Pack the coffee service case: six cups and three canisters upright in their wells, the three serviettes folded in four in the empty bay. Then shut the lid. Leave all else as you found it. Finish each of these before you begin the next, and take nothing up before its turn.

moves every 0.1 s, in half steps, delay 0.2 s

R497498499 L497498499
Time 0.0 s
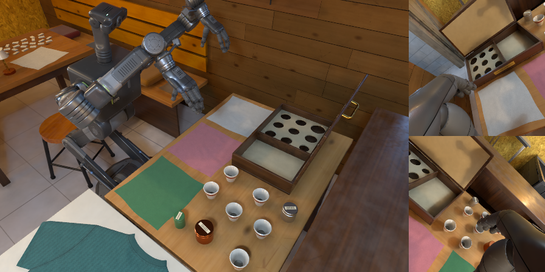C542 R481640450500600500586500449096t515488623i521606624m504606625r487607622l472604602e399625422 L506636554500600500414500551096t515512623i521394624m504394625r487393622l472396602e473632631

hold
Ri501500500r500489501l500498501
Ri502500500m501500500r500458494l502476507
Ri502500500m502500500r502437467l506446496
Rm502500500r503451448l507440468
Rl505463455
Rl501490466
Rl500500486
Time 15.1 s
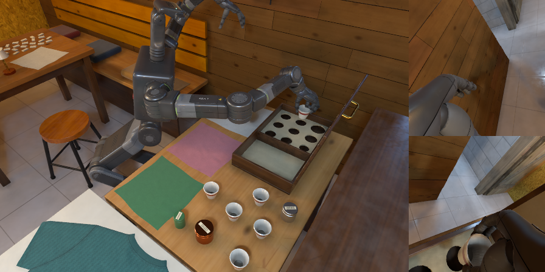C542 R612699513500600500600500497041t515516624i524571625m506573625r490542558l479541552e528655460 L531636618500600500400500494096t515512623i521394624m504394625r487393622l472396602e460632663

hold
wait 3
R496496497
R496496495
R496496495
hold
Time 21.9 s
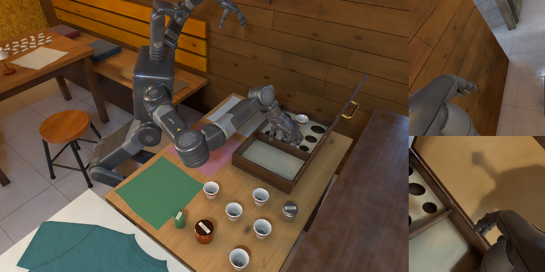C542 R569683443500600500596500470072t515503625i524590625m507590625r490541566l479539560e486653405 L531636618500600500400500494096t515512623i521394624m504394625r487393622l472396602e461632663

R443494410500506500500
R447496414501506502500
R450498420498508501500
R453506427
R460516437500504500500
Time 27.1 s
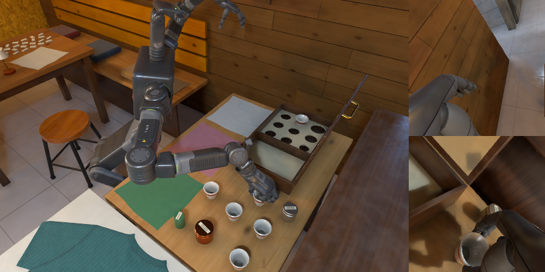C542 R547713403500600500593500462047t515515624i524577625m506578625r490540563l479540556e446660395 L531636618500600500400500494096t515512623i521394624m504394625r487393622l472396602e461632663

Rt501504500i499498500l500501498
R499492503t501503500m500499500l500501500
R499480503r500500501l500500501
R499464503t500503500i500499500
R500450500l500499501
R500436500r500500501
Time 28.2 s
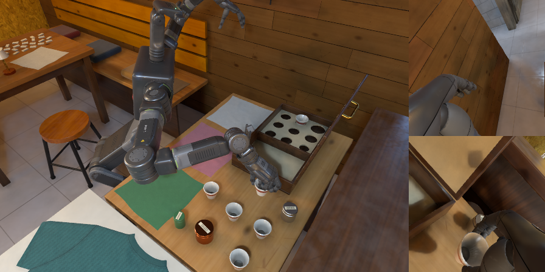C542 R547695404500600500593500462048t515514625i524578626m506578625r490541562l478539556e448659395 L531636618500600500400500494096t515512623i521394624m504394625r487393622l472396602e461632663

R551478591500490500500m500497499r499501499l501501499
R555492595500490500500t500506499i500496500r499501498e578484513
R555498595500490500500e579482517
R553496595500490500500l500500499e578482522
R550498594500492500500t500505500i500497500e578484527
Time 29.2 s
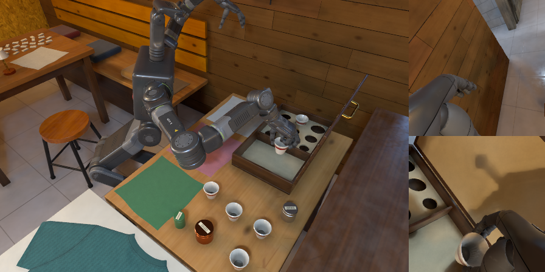C542 R571684445500600499597500475048t515514624i524577626m507578625r490542560l478540554e485653404 L531636618500600500400500494096t515512623i521394624m504394625r487393622l472396602e461632663

R550496594501490497500i499499500l501499501
R550496594501490497500t501504500e568484562
R551496591500492500500i500498500m500498500
R551496591500492500500t501505500
R547498588500490500500r500501499
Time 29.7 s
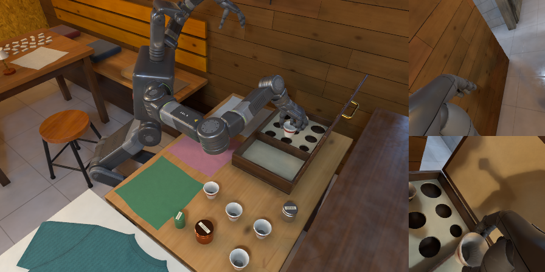C542 R584684469500600500598500483048t515514625i524578626m507578625r490541562l479539556e504650418 L531637618500600500400500494096t515512623i521394624m504394625r487393622l472396602e460632663

R543502579499490498500t500504499
R538514568501492497500t500503499
R531530554t500502500r500500501
R520542537i499499499m500499499l500500501
R510548522r500499502
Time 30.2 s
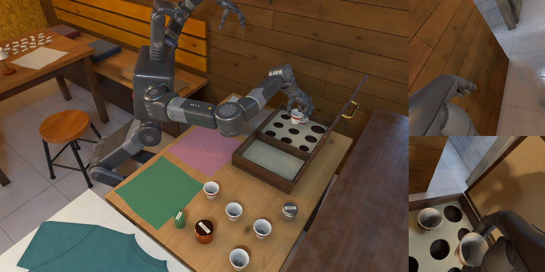C542 R597686492500600500600500491048t516514624i524577626m507578626r490541561l479539556e519649438 L531637618500600500400500494096t515512623i521394624m504394625r487393622l472396602e460632663

R504546509i500499500
R500540500t500506499i500497500m500498500
R499530498t500507499m500497500r500501498l501501499
R498524496l501501498
R499514498t500505500i500496500r500500497
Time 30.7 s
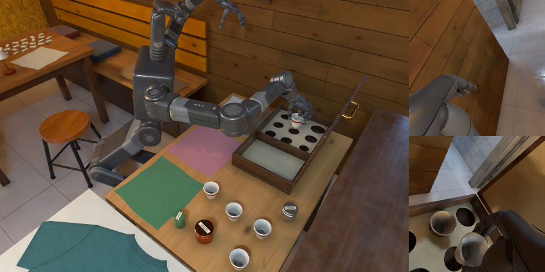C542 R600697497500600500600500491048t515514625i524577625m507578625r490540563l478539557e521653441 L531637618500600500400500494096t515512623i521394624m504394625r487393622l472396602e460632663

Rt500504500i500497500r500500498
hold
Rt500503500i500498500m500499500r500501500
Ri500499500r500500501l500500501
Rt500503500r500500502
Rt500502500r500499502l500499502
R496498497
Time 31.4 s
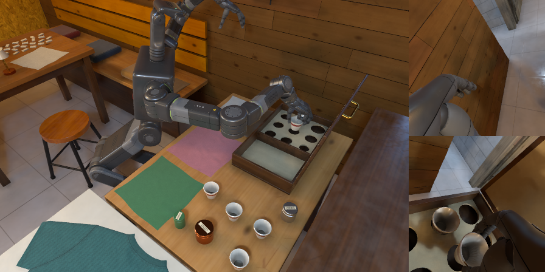C542 R600701497500600500600500490048t515514625i524577626m507578626r490541562l479540556e521655440 L531637618500600500400500494096t515512623i521394624m504394625r487393622l472396602e460632663

R496498495r500500501
Rt500504500
hold
hold
R497506499500498500500r500500499
R497516499
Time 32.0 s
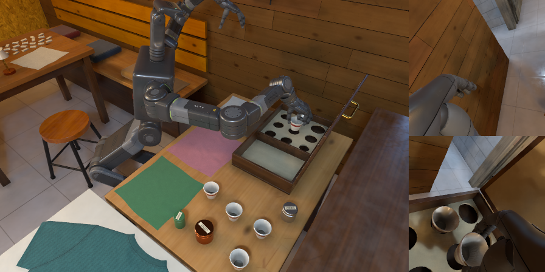C542 R600701496500600500600500490048t515514625i524577626m507578626r490541563l479539557e521655440 L531637618500600500400500494096t515512623i521394624m504394625r487393622l472396602e460632663

R495524498t500503499
R495526498r500500501
R497528499t500502500
R497526499
R499520498t500503500
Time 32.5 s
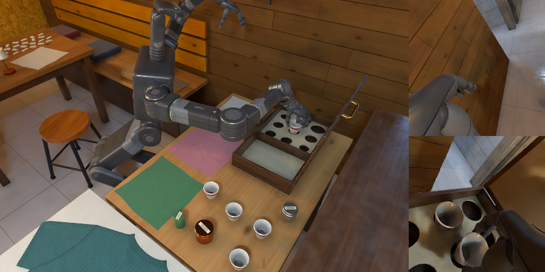C542 R599707496500600500600500491048t515514624i524577626m507578626r490541563l479539557e520658439 L531637618500600500400500494096t515512623i521394624m504394625r487393622l472396602e460632663

R497514499t500505499i499498499
Rr500500499
R497500499l500500499
Ri500497500m499497499
Rt501506500r500500498
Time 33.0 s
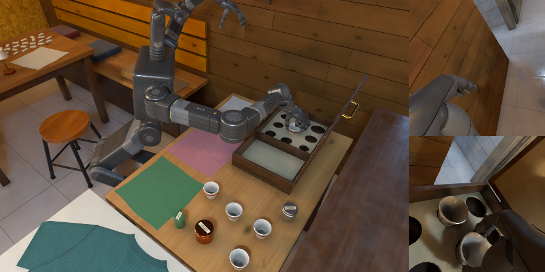C542 R599710496500600500600500491048t515515624i523577625m507578626r490541563l479539557e520660439 L531637618500600500400500494096t515512623i521394624m504394625r487393622l472396602e460632663

Rr500501498l501501498
Rt500503500i500498500m500499500r500500499l500500499
Rt499500500i500500499m501500500r500500501l500500501
Rt500499500i500501500m501501500
Rt500498500i500502500m500502500
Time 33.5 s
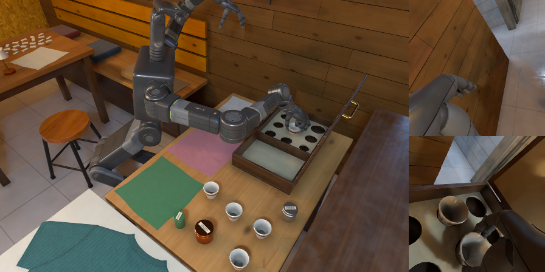C542 R599710496500600500600500491048t515514624i524577625m506577625r490541561l478540555e520660439 L531637618500600500400500494096t515512623i521394624m504394625r487393622l472396602e460632663

Rt500498500i500503500m500503500
Rt500497500i500503500m500503500
Rt500492500i500508500m500509500r500500502l500500501
Rt500492500i500509500m500509500l500500502
Rr500500502
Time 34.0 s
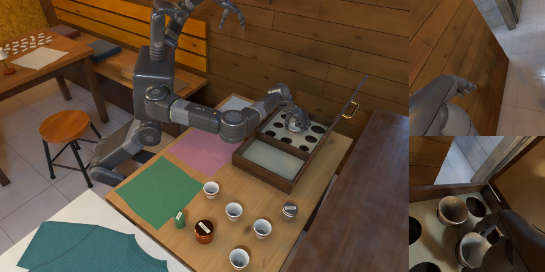C542 R599710496500600500600500491055t515511624i524581625m507581625r490541562l478540557e520660439 L531637618500600500400500494096t515512623i521394624m504394625r487393622l472396602e460632663

Ri500503500r500500502
Rl501500501
Rr500499501
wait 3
R498498501
R496498502
hold
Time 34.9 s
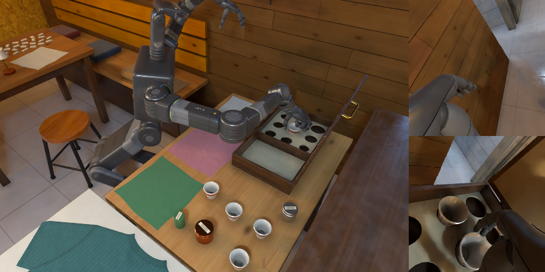C542 R599710496500600500600500491071t515504624i524590625m507589625r490540566l479540559e520660439 L531637618500600500400500494096t515512623i521394624m504394625r487393622l472396602e460632663

R496492500
R497480499
R497464499
R499452498501500502500
R498436496
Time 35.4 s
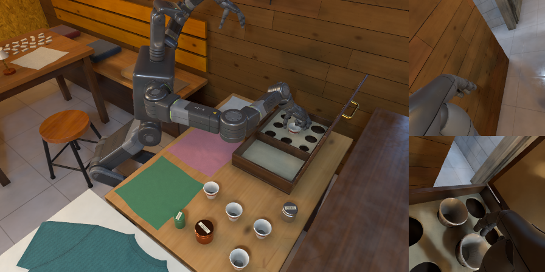C542 R599708497500600500600500491071t515504624i524590625m507589625r490540566l479540559e520659439 L531637618500600500400500494096t515512623i521394624m504394625r487393622l472396602e460632663

R498422496
R491416482
R480420459500502500500
R469436431500506500500
R462462412500512500500
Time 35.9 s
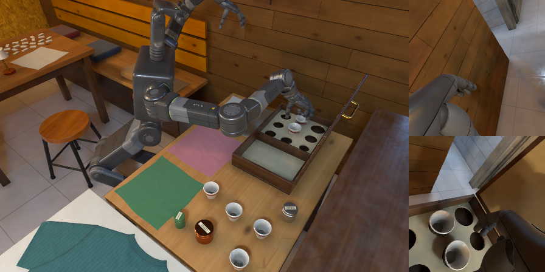C542 R598691495500600500600500491071t515504624i524590625m507589625r490540566l479540559e520652439 L531637618500600500400500494096t515512623i521394624m504394625r487393622l472396602e460632663

R457484403500514500500
R456492401500512500500
R454496400500512500500
R454496400501512502500
R455496402501512502500
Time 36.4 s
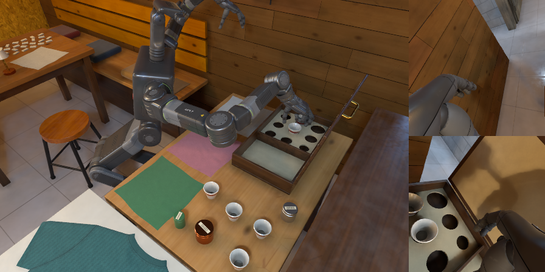C542 R588684472500600500598500482071t515504624i524590625m507589625r490540566l479540559e509649424 L531636618500600500400500494096t515512623i521394624m504394625r487393622l472396602e460632663

R455494402500512500500
R455496402498512501500
R455494402498510501500
R455494404500510500500
R455494404500512500500
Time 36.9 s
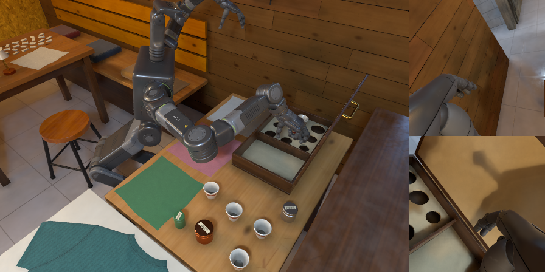C542 R577683447500600500596500471071t515504624i524590625m507589625r490540566l479540559e493652409 L531636618500600500400500494096t515512623i521394624m504394625r487393622l472396602e460632663

R455496404500512500500
R455496402500512500500
R454496400500512500500
R454494400500512500500
R455494402498512501500
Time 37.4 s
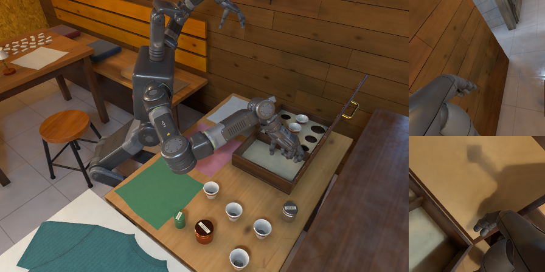C542 R565682420500600500592500461071t515504624i524590625m507589625r490540566l479540559e472655399 L531636618500600500400500494096t515512623i521394624m504394625r487393622l472396602e461632663

R455494404499512503500
R458496405501512502500
R457494403500512500500
R457496407499512498500
R460498417500512500500
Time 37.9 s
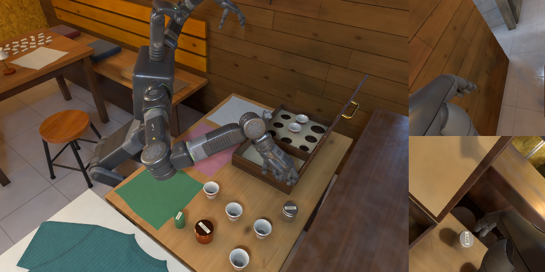C542 R555682398499600501588501453071t515504624i524590625m507589625r490540566l479540559e461657396 L531636618500600500400500494096t515512623i521394624m504394625r487393622l472396602e461632663

R464506426498512501500
R469514435498508501500
R474526446e472510498
R480532459e477510498
R484534472e479508497
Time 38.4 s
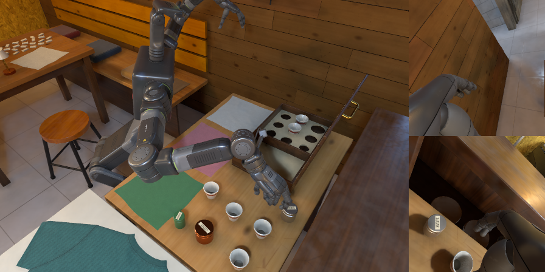C542 R546685376499600500583501445071t515504624i524590625m507589625r490540566l479540559e450659395 L531636618500600500400500494096t515512623i521394624m504394625r487393622l472396602e461632663

R489530481e481504498
R491526486e486506498
R494522492
R496512497
R498504501
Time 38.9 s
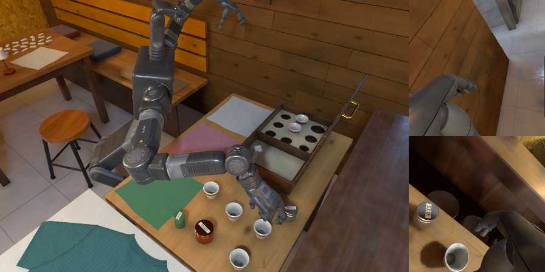C542 R543693371499600500584501445071t515504624i524590625m507589625r490540566l479540559e446660395 L531636617500600500400500494096t515512623i521394624m504394625r487393622l472396602e461632663

hold
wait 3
R502498504
hold
hold
R499498503
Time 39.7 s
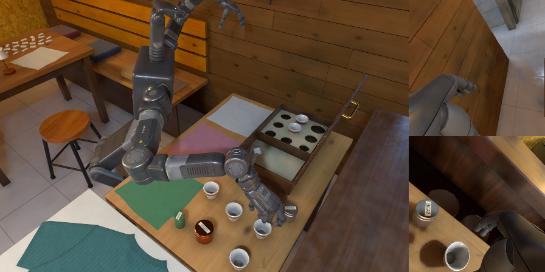C542 R543693371499600500584501445071t515504624i524590625m507589625r490540566l479540559e446660395 L531636617500600500400500494096t515512623i521394624m504394625r487393622l472396602e461632663

hold
hold
R500508500
R500522500
R501538497499502498500
R501546497
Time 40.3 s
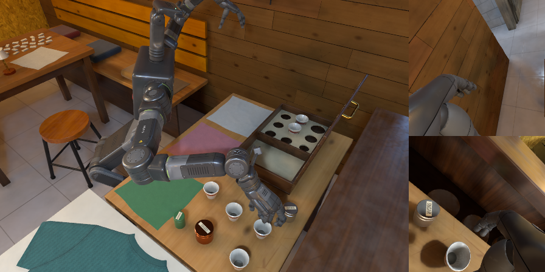C542 R543695371499600500584501445071t515504624i524590625m507589625r490540566l479540559e446660395 L531636618500600500400500494096t515512623i521394624m504394625r487393622l472396602e461632663

R501550497
R500550500
R501542502
R501536502
R501526502
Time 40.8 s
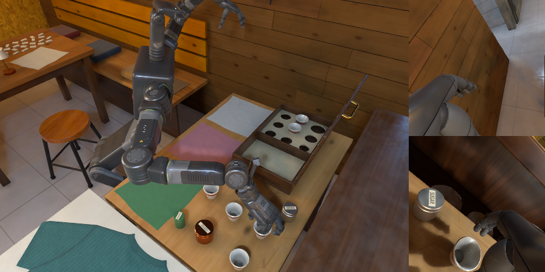C542 R543707370500600500583500444071t515504624i524590625m507589625r490540566l479540559e445660395 L531636617500600500400500494096t515512623i521394624m504394625r487393622l472396602e461632663

R501518502
R499508503
hold
hold
hold
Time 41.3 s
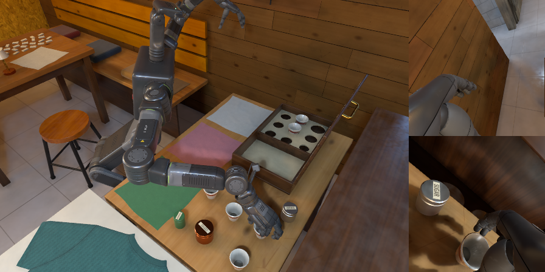C542 R543713370500600500583500444071t515504624i524590625m507589625r490540566l479540559e445660395 L531636617500600500400500494096t515512623i521394624m504394625r487393622l472396602e461632663

Rt500506500i500494500m500494500
Rt500511500i500488500m500489500
Rt500503500i500498500m500499500
Rt500506500i500497500m500498500r500501498l500500498
Rt500503500i500496500m500496500r499500500l500500501
Rt500504500i500495500m500495500
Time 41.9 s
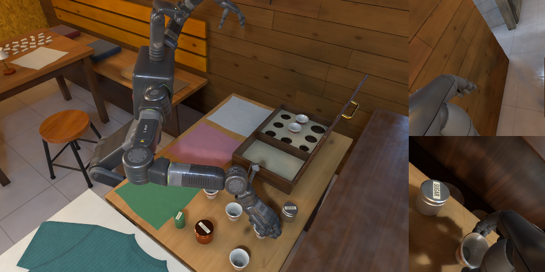C542 R543713370500600500583500444058t515511624i524583625m507584625r490540566l479540559e445660395 L531636617500600500400500494096t515512623i521394624m504394625r487393622l472396602e461632663

Rt500501500i500499500m500499500r500500501
Rt500505500i500498500m500499500r500500499l500500499
Rt500506500r500500497l500500497
Ri500497500m500497500
Rt500505499i499495499m500497499r500500497l501500497
Rt501505499r500500497
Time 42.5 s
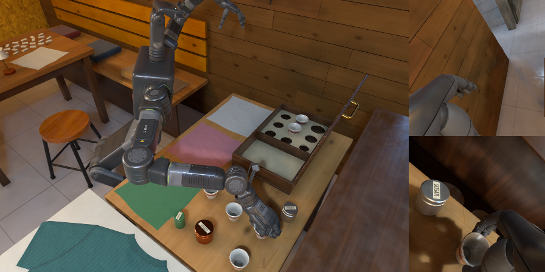C542 R543713370500600500583500444048t515516625i524579625m507579626r490540563l478540557e445660395 L531636617500600500400500494096t515512623i521394624m504394625r487393622l472396602e461632663

Rt501506499l500501498
R500496500i500496500r500501498l500501498
R500486500
R501474502
R499458503
R499446503
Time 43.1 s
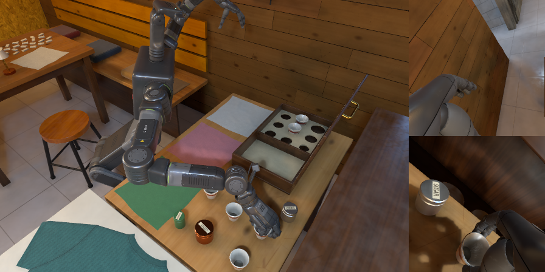C542 R543711370500600500583500444047t515516624i524578625m507578625r490541560l479541554e445660395 L531636617500600500400500494096t515512623i521394624m504394625r487393622l472396602e461632663

R499432503
R500422504
R502412517
R504412536500498500500
R509430565500492500500
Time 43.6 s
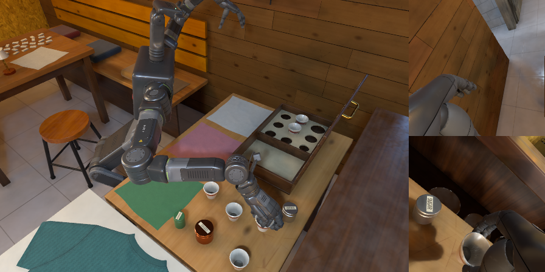C542 R543696371500600500583500444047t515516624i524578625m507578625r490541560l479541554e446660395 L531636617500600500400500494096t515512623i521394624m504394625r487393622l472396602e461632663

R511456586500488500500
R513478600500486500500
R512490603501486502500
R515494604501486502500
R517494603500486500500
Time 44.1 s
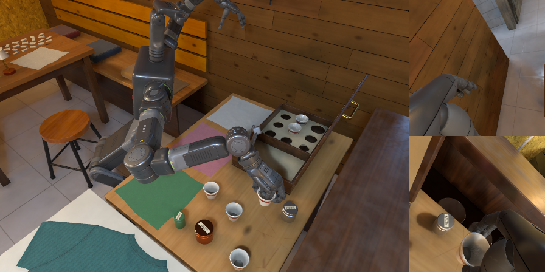C542 R546684389501600500587499451047t515516624i524578625m507578625r490541560l479541554e449659395 L531636618500600500400500494096t515512623i521394624m504394625r487393622l472396602e461632663

R520494601500486500500
R524494604500486500500
R529494601501488502500
R535496599503488501500e561486511 Le500502500
R538496597502488499500
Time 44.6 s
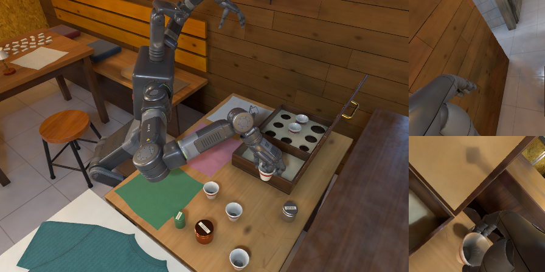C542 R550683413500600499592499461047t515516624i524578625m507578625r490541560l479541554e456658396 L531636618500600500400500494096t515512623i521394624m504394625r487393622l472396602e461632663

R542494595500488500500
R544500594500488500500
R547500593500490500500
R549498592502490499500
R551498591502490499500e576484537
